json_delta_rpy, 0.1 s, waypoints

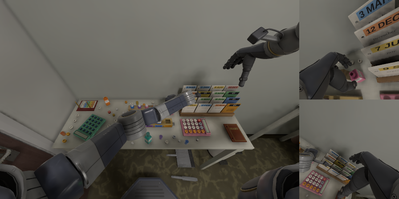R 484 -342 435, 0 0 -100, 100 0 0, 96, tips 15 -12 123, 21 106 124, 4 106 125, -13 107 122, -28 104 102. L 590 -163 90, 0 0 -100, -94 -34 0, 48, tips 15 -15 125, 24 -78 125, 6 -78 125, -10 -41 66, -21 -39 60. Base. Head 0 48. Camera 113 -2 695, 67 0 -74, 0 -100 0

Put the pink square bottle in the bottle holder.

{"right": {"position": {"x": 0.4, "y": -0.6, "z": -0.4}, "rotation": {"roll": 0.0, "pitch": -0.1, "yaw": 0.0}}, "left": {"position": {"x": -0.6, "y": 0.6, "z": -10.0}, "rotation": {"roll": 0.1, "pitch": -0.1, "yaw": -0.6}, "grip": 0.44, "thumb": {"thumb_x": 0.0, "thumb_y": -5.0, "thumb_z": 0.0}, "index": {"index_x": 0.0, "index_y": 5.0, "index_z": 0.0}, "middle": {"middle_x": 0.0, "middle_y": 4.0, "middle_z": 1.0}, "ring": {"ring_x": 0.0, "ring_y": -0.1, "ring_z": 0.0}, "little": {"little_x": 0.2, "little_y": 0.1, "little_z": 0.0}}, "base": {"forward": 0.0, "left": 0.1, "turn_left": 0.0}, "head": {"pan": -0.9, "tilt": 0.0}}
